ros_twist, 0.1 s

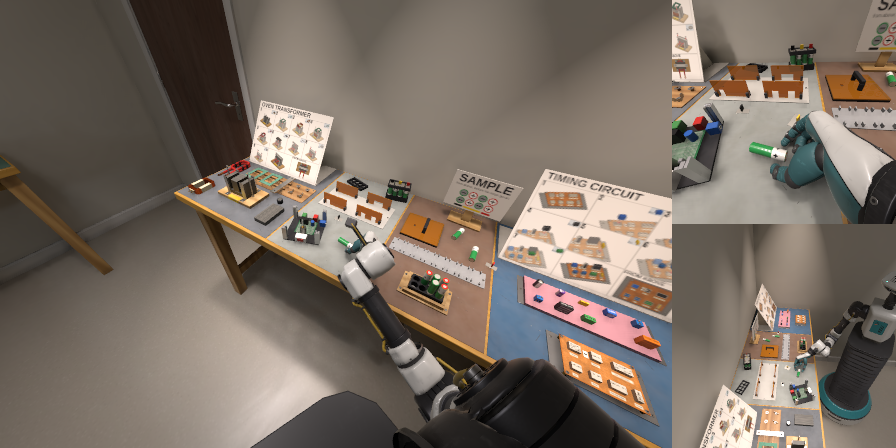R 502 -364 13, 60 21 -78, 33 -94 0, 18, tips 15 23 125, 15 70 125, 6 44 74, -10 40 66, -21 39 60. Base. Head -30 38. Camera 106 -47 567, 63 -39 -67, -50 -87 4

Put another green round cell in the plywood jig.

twist: {linear: {x: 0.000, y: 0.000, z: 0.000}, angular: {x: 0.00, y: 0.00, z: 0.00}}
gripper: {position: 0.019}
thumb: {thumb_x: 0.000, thumb_y: 0.000, thumb_z: 0.000}
index: {index_x: 0.000, index_y: 0.000, index_z: 0.000}
middle: {middle_x: 0.000, middle_y: 0.000, middle_z: 0.000}
ring: {ring_x: 0.000, ring_y: 0.000, ring_z: 0.000}
little: {little_x: 0.000, little_y: 0.000, little_z: 0.000}
cmd_vel: {linear: {x: 0.000, y: 0.000}, angular: {z: 0.00}}
head: {pan: 0.00, tilt: 0.00}
